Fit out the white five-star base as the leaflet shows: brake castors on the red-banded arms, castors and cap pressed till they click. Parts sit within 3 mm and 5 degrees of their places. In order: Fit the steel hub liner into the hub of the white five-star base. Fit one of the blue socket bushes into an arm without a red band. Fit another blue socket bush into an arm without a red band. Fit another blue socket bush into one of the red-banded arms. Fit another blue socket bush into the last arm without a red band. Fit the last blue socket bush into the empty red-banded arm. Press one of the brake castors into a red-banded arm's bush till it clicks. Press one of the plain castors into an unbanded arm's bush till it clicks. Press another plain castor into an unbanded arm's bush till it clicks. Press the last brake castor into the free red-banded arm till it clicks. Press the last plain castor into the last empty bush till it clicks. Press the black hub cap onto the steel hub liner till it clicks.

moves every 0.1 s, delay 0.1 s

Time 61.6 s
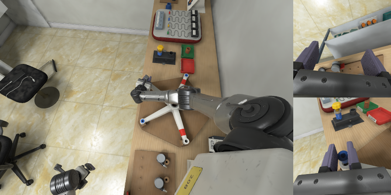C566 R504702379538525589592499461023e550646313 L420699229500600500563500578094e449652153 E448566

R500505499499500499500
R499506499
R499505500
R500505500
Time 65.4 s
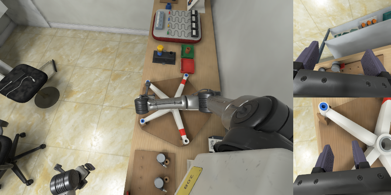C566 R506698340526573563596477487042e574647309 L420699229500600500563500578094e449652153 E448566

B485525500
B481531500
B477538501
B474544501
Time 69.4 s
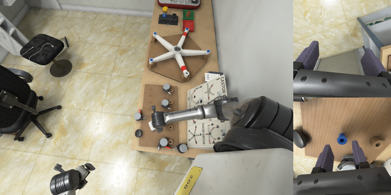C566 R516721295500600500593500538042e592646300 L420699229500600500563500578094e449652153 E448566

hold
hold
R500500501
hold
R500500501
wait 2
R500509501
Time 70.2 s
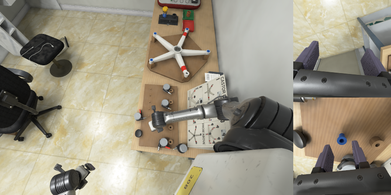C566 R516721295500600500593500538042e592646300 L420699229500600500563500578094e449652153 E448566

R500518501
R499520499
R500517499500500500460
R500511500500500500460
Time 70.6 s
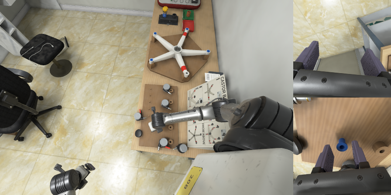C566 R515728295500600500593500538042e590648299 L420699229500600500563500578094e449652153 E448566

R500504501500500500460
hold
hold
R500500500500500500464
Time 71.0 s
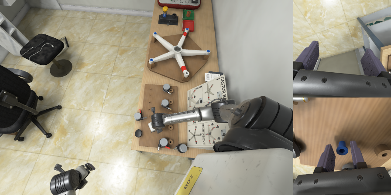C566 R515729295500600500593500538032e589649298 L420699229500600500563500578094e449652153 E448566

hold
hold
hold
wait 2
R500488500
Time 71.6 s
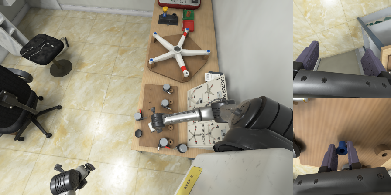C566 R515729295500600500593500538024e589649298 L420699229500600500563500578094e449652153 E448566

R502475502
R507463511
R512456522
R517458534
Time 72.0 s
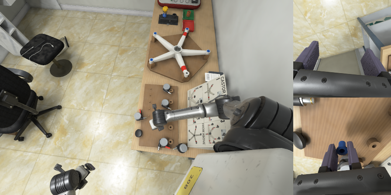C566 R517717298500600500593500538024e594645301 L420699229500600500563500578094e449652153 E448566

R522465542e523467533
R526476547e522464532
R528486551
R528494553
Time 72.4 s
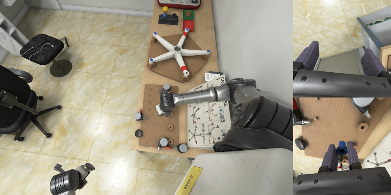C566 R528704317500600500593500538024e603632314 L420699229500600500563500578094e449652153 E448566

R529499554
R529500553
R529500553
R529500553
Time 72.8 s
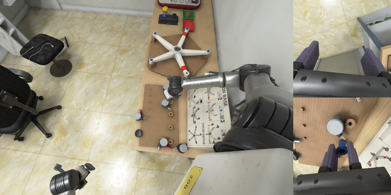C566 R541703340500600500593500538024e610618322 L420699229500600500563500578094e449652153 E448566

R529500553
R528500553
R528500553
R529500552
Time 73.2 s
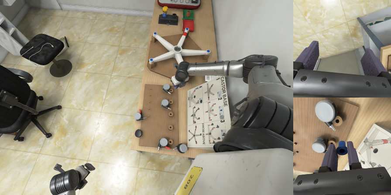C566 R554703363500600499593500538024e611610327 L420699229500600500563500578094e449652153 E448566

R529500553
R529500552
R527500548
R521500538
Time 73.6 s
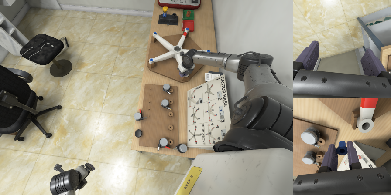C566 R567703386500600499593500537024e607611330 L420699229500600500563500578094e449652153 E448566

R514500526
R506501512
hold
R500501500
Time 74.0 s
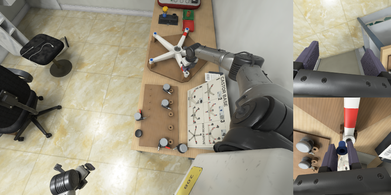C566 R572703396500600500593500537024e601614332 L420699229500600500563500578094e449652153 E448566

hold
hold
R505502498
R510503497
R512504497
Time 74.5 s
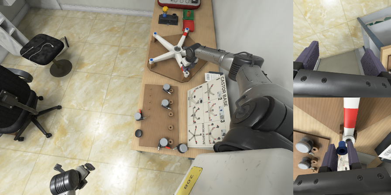C566 R573703395500600500593500538024e601614332 L420699229500600500563500578094e449652153 E448566

R510504497
R506505498
R502505499
R499505500
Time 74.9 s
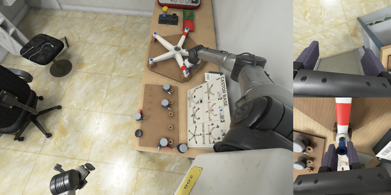C566 R577705394500600500593500537024e602614331 L420699229500600500563500578094e449652153 E448566

R499505500
R500506500
R500506500
R500508500
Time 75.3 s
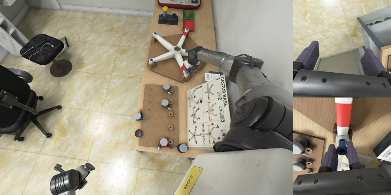C566 R577707394500600500593500538024e601616330 L420699229500600500563500578094e449652153 E448566

R500511500
R499513498
R500510499
R500506499
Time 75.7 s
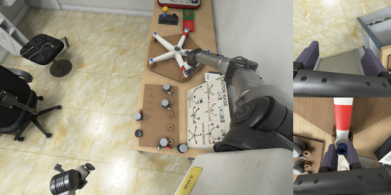C566 R577712394500600500593500537024e598619330 L420699229500600500563500578094e449652153 E448566

hold
R500501499
hold
R500501499500500500512
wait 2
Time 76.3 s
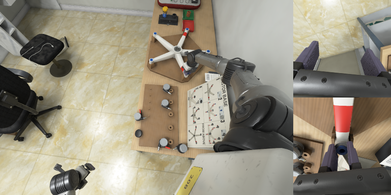C566 R577713394500600500593500538024e596620330 L420699229500600500563500578094e449652153 E448566

hold
hold
hold
hold
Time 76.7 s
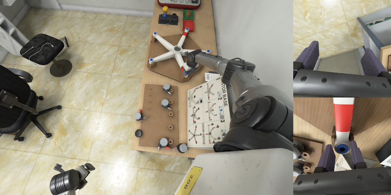C566 R577713394500600500593500538036e596620330 L420699229500600500563500578094e449652153 E448566

hold
R499488499499501500537
R497478494
R491482476495504501500
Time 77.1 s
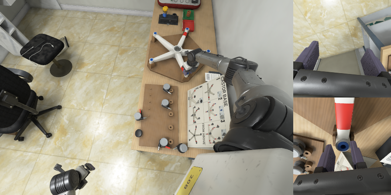C566 R576710394500600499593500537036e598619330 L419699229500600500563500578094e449652153 E448566

R482493454491508502500
R477501442489510502500e519489495
R477503441488511502500e514493494
R477503442488511502500
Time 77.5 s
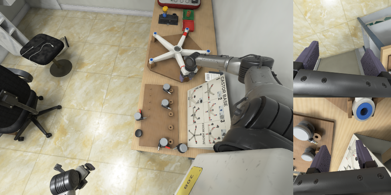C566 R568707374497599487597506525061e608612328 L420699229500600500563500578094e449652153 E448566

R476504441488511502500
R476504440487511501500
R476504440487511501500
R476504441488510501500
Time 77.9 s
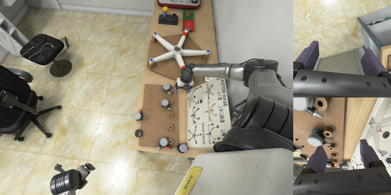C566 R558709349492595471599511507073e612613324 L420699229500600500563500578094e449652153 E448566

R476504441487510500500
R476503441487510500500
R476503442487509500500
R477503442487509499500
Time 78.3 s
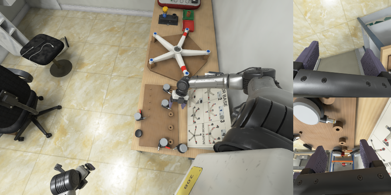C566 R547710323486588455599511490073e613619319 L420699229500600500563500578094e449652153 E448566

R477503442487509498500
R477503442487509498500
R477503442487509498500
R477502444488508498500
